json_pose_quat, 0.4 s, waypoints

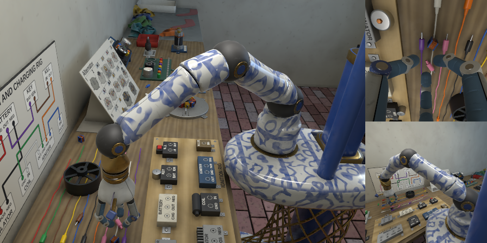R 537 319 84, 0 -2 -100, 89 -46 1, 26, tips 0 -21 147, 18 11 146, -18 11 146. Base. Camera 411 905 743, -3 -86 -52, -100 0 5
{"arm": {"position": [0.537, 0.319, 0.084], "rotation": [0.007, 0.855, 0.518, -0.005], "gripper": 0.026, "thumb": [0.000, -0.021, 0.147], "index": [0.018, 0.011, 0.146], "middle": [-0.018, 0.011, 0.146]}, "base": [0.000, 0.000, 0.000]}

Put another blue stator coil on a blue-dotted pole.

{"arm": {"position": [0.538, 0.320, 0.083], "rotation": [0.003, 0.855, 0.518, -0.001], "gripper": 0.029, "thumb": [0.000, -0.024, 0.147], "index": [0.021, 0.012, 0.146], "middle": [-0.020, 0.012, 0.146]}}
